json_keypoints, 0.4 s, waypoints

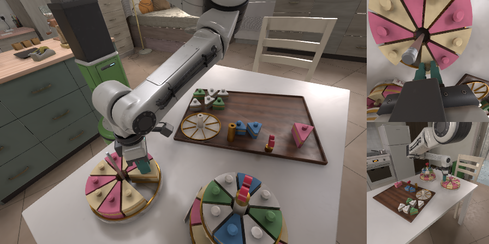R 602 -316 78, 0 0 -100, -78 62 0, 16. Base. Camera 894 -450 484, -50 56 -66, 80 60 -10
{"arm": {"points": [602.8, -316.5, 198.0, 616.6, -327.7, 78.0, 588.1, -305.2, 78.1]}, "base": [0.0, 0.0, 0.000]}

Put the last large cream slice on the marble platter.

{"arm": {"points": [603.0, -316.9, 198.2, 622.8, -332.3, 78.0, 582.5, -300.4, 78.3]}, "base": [0.1, 0.0, 0.000]}
